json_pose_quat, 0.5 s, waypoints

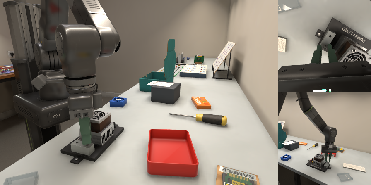R 501 -156 857, 0 0 -100, -78 62 1, 16. Camera 853 -383 1089, -60 75 -29, 78 62 -1
{"arm": {"position": [0.501, -0.156, 0.857], "rotation": [0.000, 0.434, -0.901, -0.003], "gripper": 0.016}}

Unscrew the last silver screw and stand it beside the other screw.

{"arm": {"position": [0.498, -0.155, 0.880], "rotation": [0.003, 0.174, -0.985, 0.000]}}
